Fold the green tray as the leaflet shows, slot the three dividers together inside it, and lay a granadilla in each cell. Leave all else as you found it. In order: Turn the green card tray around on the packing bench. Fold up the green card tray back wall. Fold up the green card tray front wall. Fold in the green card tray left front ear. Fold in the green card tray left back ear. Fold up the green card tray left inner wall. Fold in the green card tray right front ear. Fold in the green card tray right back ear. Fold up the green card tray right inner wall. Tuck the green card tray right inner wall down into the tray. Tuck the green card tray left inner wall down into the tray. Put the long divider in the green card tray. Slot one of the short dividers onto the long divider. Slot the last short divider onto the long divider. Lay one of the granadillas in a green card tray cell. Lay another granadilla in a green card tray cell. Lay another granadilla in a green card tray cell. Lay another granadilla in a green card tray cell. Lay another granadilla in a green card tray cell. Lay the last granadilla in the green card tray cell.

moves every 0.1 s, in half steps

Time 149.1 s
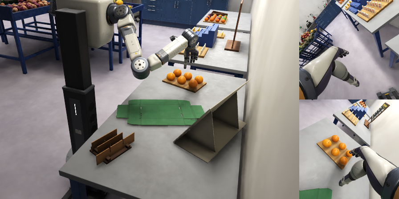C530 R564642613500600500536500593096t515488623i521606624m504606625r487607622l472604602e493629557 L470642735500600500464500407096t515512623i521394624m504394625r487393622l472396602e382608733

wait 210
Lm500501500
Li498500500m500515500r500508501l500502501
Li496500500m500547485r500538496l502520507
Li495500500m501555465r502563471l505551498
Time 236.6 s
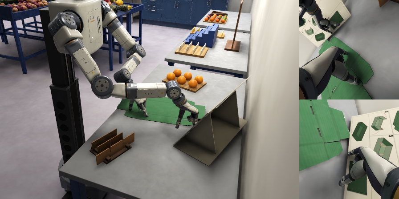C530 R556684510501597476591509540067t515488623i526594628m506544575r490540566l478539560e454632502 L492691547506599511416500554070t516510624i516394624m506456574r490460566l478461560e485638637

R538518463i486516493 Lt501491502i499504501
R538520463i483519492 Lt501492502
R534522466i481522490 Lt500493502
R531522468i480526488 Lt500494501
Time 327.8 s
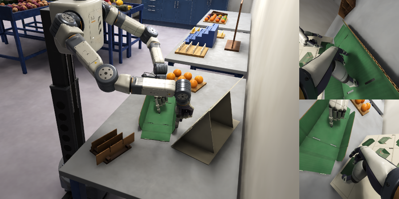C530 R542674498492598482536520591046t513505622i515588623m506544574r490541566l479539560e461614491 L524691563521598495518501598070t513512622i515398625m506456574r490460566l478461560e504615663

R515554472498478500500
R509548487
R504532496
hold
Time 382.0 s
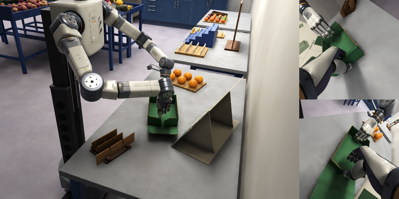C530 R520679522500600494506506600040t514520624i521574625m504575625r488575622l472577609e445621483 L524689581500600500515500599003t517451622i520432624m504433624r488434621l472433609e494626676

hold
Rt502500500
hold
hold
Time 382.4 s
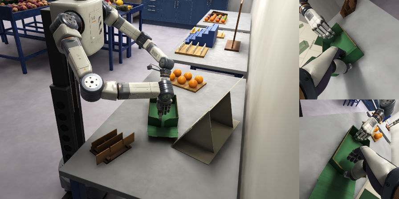C530 R521679522500600494506506600041t513519624i521574625m504575625r488575622l472577609e445621483 L524689581500600500515500599003t517451622i520432624m504433624r488434621l472433609e494626676

R498520498506500501500t502500500i500496500m500495500r500494500l500495500 L498498500t500485493i500510497m500504498r500501500
R497536494512500501500 L498498502t500499500i500501500m500501500r500500501
R497546494t502500500i500496500m500495500r500494499l500495500 L498498502t500502500i500498500m500498500r500498500l500498500
R493548493t504499501i500496500m500495500r500494499l500495500 Lt500504500i500496500m500496500r500496500l500495500
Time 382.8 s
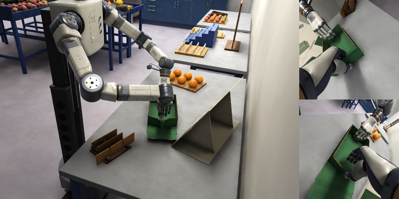C530 R522682522501600499506501600037t509518623i521570625m504570625r488569622l472572609e445623484 L523689581500600500515500599006t517453623i520431625m504432624r488433622l472432609e494625676

R491546495i500496500m500495500r500494500l500495500 Lt499518500i500489500m500489500r500491499l500490500
R501516492i500496500m500495500l500495500 Lt499532501i500484501m500484501r500486500l500489500
R499508494i500496500m500495500r500495500l500495500 Lt499526502i501490501m500490501r500490500l500493500
R499506492i500496500m500495500r500495500l500494500 Lt499514501i501500500m500499500r500498500
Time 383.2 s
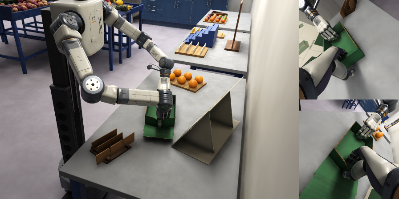C530 R520688520500600500506500600033t515517624i521565625m504563625r488563622l472565609e444625485 L524689581500600500514500599048t516480624i520416625m503417625r488420621l472421609e494626676

R499504494i500496500m500495500r500495500l500494500 Li501506500m501505500r500502500
Ri500496500m500495500r500495500l501494500 Li500506500
R500498500i500496500m500495500r500495500l501494500 Li500503500
R500496500i500496500m500495500r500495500l500494500
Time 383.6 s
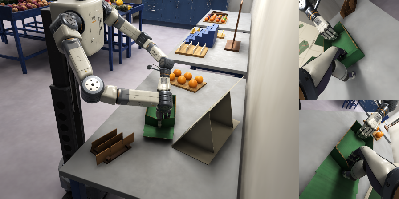C530 R520689520500600500506500600027t515517624i521560625m504557625r488556622l473558609e444625485 L524689581500600500514500599046t515483624i521423625m504422625r488422621l472420609e494625676

R500494500i500496500m500495500r500495500l500495500
Ri500495500m500495500
R500498500i500495500
Ri500495500
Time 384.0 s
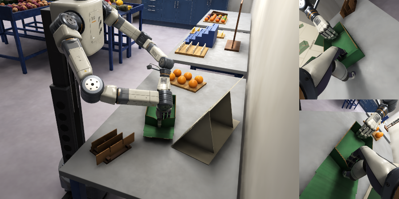C530 R520688520500600500506500600021t515517624i521555625m504551625r488551622l472553609e444625485 L523689581500600500514500599046t515483624i521423625m504422625r488422621l472420609e494625676

Rt500509499i500498499m500499499
Rt501523496i499493497m500496498
Rt500510500i500498500m500500501
Rt500505501m500501501
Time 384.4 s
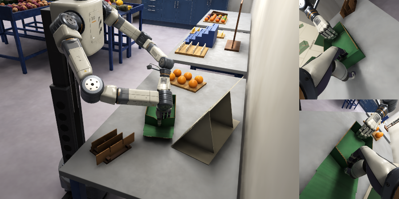C530 R520688520500600500506500600001t516533623i520549624m504549625r488551622l473553609e444625485 L523689581500600500514500599046t515483624i521423625m504422625r488422621l472420609e494625676

R500498500t499502502
R500496500t499505501
Rt500507500
Rt500507500
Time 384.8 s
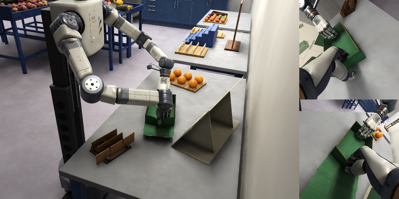C530 R520687520500600500506500600000t515535625i521550625m504550625r488551622l473553609e444624485 L523689581500600500514500599046t515483624i521423625m504422625r488422621l472420609e494625676

R500498500t500507500
Rt500506498i500498499m500499499
Rt502521491i499489496m500495497
R500504500t504533482i498482491m501492495 L500494500
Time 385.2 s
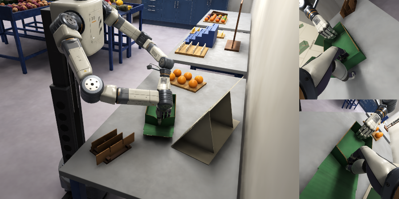C530 R520687520500600500506500600000t515542624i521551625m504549625r488551622l473553609e444624485 L524689581500600500514500599046t515483624i521423625m504422625r488422621l472420609e494625676

R502510502502500500500t504530485i498483492 L500484500
R502516502t504522490i498486494m501495498 L500466500
R502518502t503513495i498490496m500497499 L500448500e515474510
R500516500t503515493i499488495m500496498 L502434500
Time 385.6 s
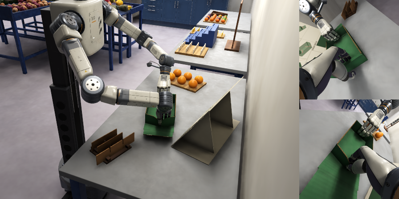C530 R521690520500600501506499600000t514545623i520552626m504549625r488551622l473553609e445625486 L523683581500600500514500599046t515483624i521423625m504422625r488422621l472420609e495623677

R500514500t504520491i500485494m500494497 L500430500
R500514500t504523488i498484492m500493496 L500436500
R498518500t504526486i496483492m501493496 L500450498
R498520496t505528484i495484492m501492496 L502468498
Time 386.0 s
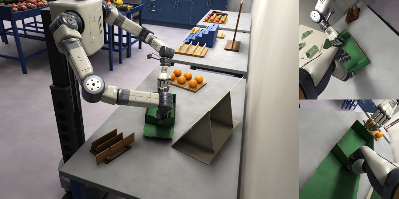C530 R521690521500600501506499600000t514548622i523548625m504549624r488551622l473553609e445626487 L523671582501600500514500599046t515483624i521423625m504422625r488422621l472420609e498618679

Rt506529482i496482491m501491495
Ri497482490
R502518496
Ri498482490
